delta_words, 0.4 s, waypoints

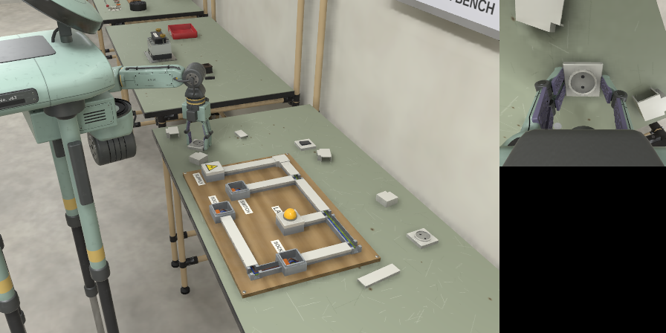R -180 856 1589, 0 100 0, -94 0 33, 57. Base. Camera 876, 0 52 86, 100 0 0

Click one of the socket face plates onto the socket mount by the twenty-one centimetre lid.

R right 4 up 29 near 14 ccw 1 close 10 B500500500
